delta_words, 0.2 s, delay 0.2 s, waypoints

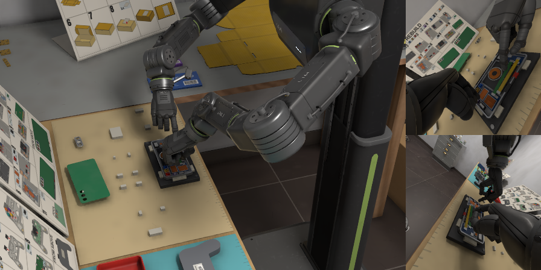R -90 1044 1360, 2 99 -14, 12 -14 -98, 0, tips 28 66 80, 25 93 102, 5 34 54, -8 32 50, -18 32 46. L -67 1036 1225, 0 100 0, 100 0 -5, 0, tips 18 -37 67, 15 -38 104, 5 -37 63, -9 -33 56, -19 -32 50. Base. Camera 1084, 0 61 79, 100 0 0

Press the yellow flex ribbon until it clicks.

R right 4 down 14 near 1t500500500i500499500m500500500r500500500l500499501 L down 1 away 1 tipaway 0t500500500i500498500m500500500r500500500l500500500 B500500500
